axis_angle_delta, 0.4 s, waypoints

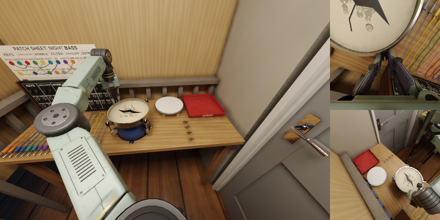R 863 109 156, 0 0 -100, -21 98 0, 16. Head -16 39. Camera 238 -24 532, 75 -21 -63, -28 -96 0

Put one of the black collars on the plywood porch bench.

position: 0.0 -0.1 1.7; rotation: -0.94 0.18 -0.30 0.1; gripper: 1.4
